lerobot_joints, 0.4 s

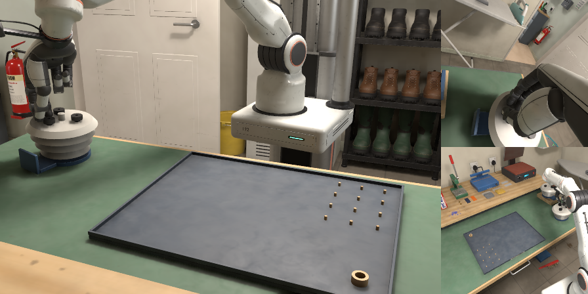R joints 17 42 61 -68 101 77, 673 -331 948, 4 -2 -100, -47 -88 0, 8, tips 35 56 171, 33 87 179, 9 83 177, -13 57 87, -30 55 80. Torso joints 441. Base. Camera 1359 528 1263, -81 -46 -36, -50 87 0
{"j1.pos": 16.9, "j2.pos": 42.3, "j3.pos": 61.2, "j4.pos": -68.3, "j5.pos": 101.1, "j6.pos": 77.2, "grip.pos": 6, "thumb_x.pos": 35.5, "thumb_y.pos": 55.9, "thumb_z.pos": 171.1, "index_x.pos": 33.2, "index_y.pos": 87.4, "index_z.pos": 179.3, "middle_x.pos": 8.7, "middle_y.pos": 83.1, "middle_z.pos": 176.6, "ring_x.pos": -13.3, "ring_y.pos": 57.4, "ring_z.pos": 87.1, "little_x.pos": -30.2, "little_y.pos": 55.1, "little_z.pos": 79.6, "t1.pos": 440.6, "forward.pos": 0.0, "left.pos": 0.0, "turn_left.pos": 0.0}

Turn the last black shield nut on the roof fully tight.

{"j1.pos": 16.8, "j2.pos": 42.2, "j3.pos": 61.8, "j4.pos": -67.9, "j5.pos": 100.9, "j6.pos": 77.2, "grip.pos": 33, "thumb_x.pos": 17.3, "thumb_y.pos": 28.4, "thumb_z.pos": 177.7, "index_x.pos": 33.6, "index_y.pos": 96.7, "index_z.pos": 178.7, "middle_x.pos": 8.9, "middle_y.pos": 93.6, "middle_z.pos": 177.4, "ring_x.pos": -14.7, "ring_y.pos": 56.9, "ring_z.pos": 93.9, "little_x.pos": -30.4, "little_y.pos": 55.9, "little_z.pos": 83.6, "t1.pos": 440.3, "forward.pos": -0.2, "left.pos": 0.1, "turn_left.pos": 0.0}
